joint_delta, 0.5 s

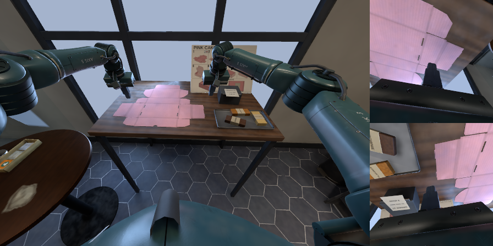R joints 94 23 -87 51 -98 81 -148, 673 -205 951, 28 0 -96, 5 100 1, 0. L joints 104 16 -120 39 -66 70 -163, 691 216 952, 27 -1 -96, 4 100 1, 0. Torso joints 327. Base. Head -6 42. Camera 112 -9 1262, 74 -8 -67, -11 -99 0

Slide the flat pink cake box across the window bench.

R500501500501500500500500 L501501500502500499501501 B554575468
